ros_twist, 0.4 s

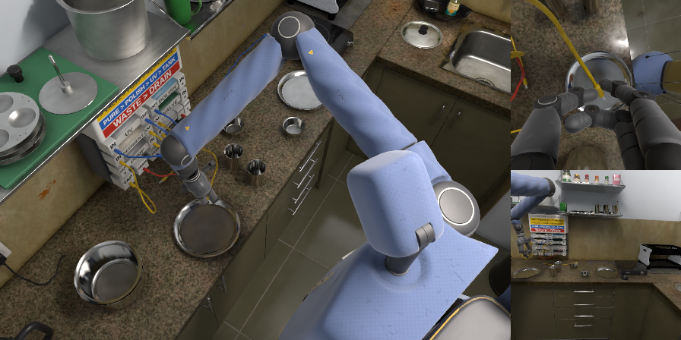R 683 3 199, 1 -19 -98, -100 3 -1, 0, tips 0 -8 167, 15 14 179, -15 -26 119. Base. Camera 9 381 1502, 41 -37 -83, -67 -75 0

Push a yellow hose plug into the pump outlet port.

twist: {linear: {x: 0.080, y: 0.058, z: 0.038}, angular: {x: 0.11, y: -0.45, z: -0.92}}
gripper: {position: 0.000}
thumb: {thumb_x: 0.000, thumb_y: 0.000, thumb_z: 0.000}
index: {index_x: 0.000, index_y: 0.000, index_z: 0.000}
middle: {middle_x: 0.000, middle_y: 0.000, middle_z: 0.000}
cmd_vel: {linear: {x: 0.000, y: 0.000}, angular: {z: 0.000}}
